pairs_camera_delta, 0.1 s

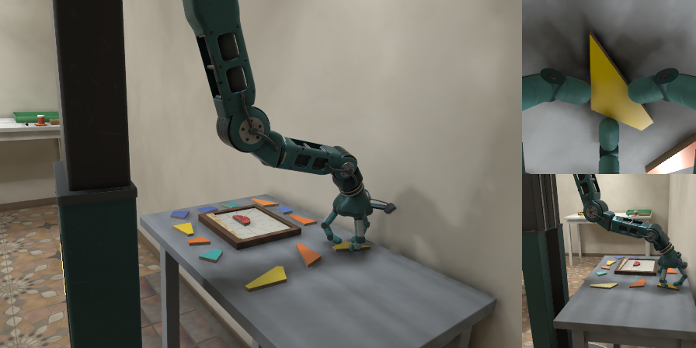R 228 189 1005, -5 97 25, -77 12 -62, 35, tips 0 -25 136, 23 13 137, -22 13 136. Base. Camera 1230, 4 -97 -25

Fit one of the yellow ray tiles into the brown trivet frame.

position x=-4 y=-16 z=+2 rotation rx=+1.5 ry=-2.0 rz=-5.3 grip=-15 thumb thumb_x=+0 thumb_y=+2 thumb_z=-1 index index_x=-5 index_y=-3 index_z=-2 middle middle_x=+5 middle_y=-2 middle_z=-3
